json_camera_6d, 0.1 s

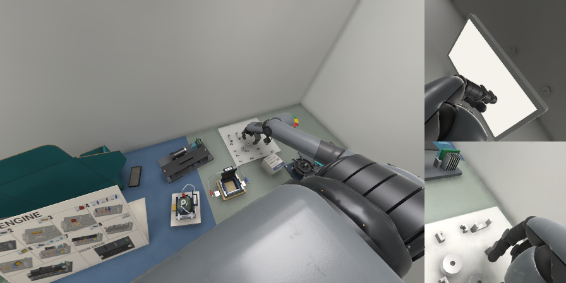R 202 -11 837, 0 59 81, -72 -56 41, 25, tips 17 18 124, 26 76 125, 6 44 75, -13 40 66. L -417 -124 -80, 39 -87 -30, 87 25 42, 96, tips 17 13 122, 29 -106 123, 6 -107 125, -18 -107 121. Base. Head -30 54. Camera 1576, 0 -59 -81
{"right": {"position": [0.202, -0.011, 0.837], "rotation": [-0.696, 0.582, -0.421, -0.718, -0.563, 0.409], "gripper": 0.025, "thumb": [0.017, 0.018, 0.124], "index": [0.026, 0.076, 0.125], "middle": [0.006, 0.044, 0.075], "ring": [-0.013, 0.040, 0.066]}, "left": {"position": [-0.417, -0.124, -0.080], "rotation": [0.292, 0.429, -0.855, 0.873, 0.245, 0.421], "gripper": 0.096, "thumb": [0.017, 0.013, 0.122], "index": [0.029, -0.106, 0.123], "middle": [0.006, -0.107, 0.125], "ring": [-0.018, -0.107, 0.121]}, "base": [0.000, 0.000, 0.000], "head": [-0.524, 0.944]}

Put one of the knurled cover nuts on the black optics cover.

{"right": {"position": [0.202, -0.003, 0.849], "rotation": [-0.696, 0.582, -0.420, -0.718, -0.564, 0.408], "gripper": 0.021, "thumb": [0.017, 0.022, 0.123], "index": [0.026, 0.072, 0.124], "middle": [0.006, 0.044, 0.075], "ring": [-0.013, 0.040, 0.067]}, "left": {"position": [-0.417, -0.124, -0.080], "rotation": [0.292, 0.429, -0.855, 0.873, 0.245, 0.421], "gripper": 0.096, "thumb": [0.017, 0.013, 0.122], "index": [0.029, -0.106, 0.124], "middle": [0.006, -0.107, 0.125], "ring": [-0.018, -0.107, 0.121]}, "base": [0.000, 0.000, 0.000], "head": [-0.523, 0.943]}
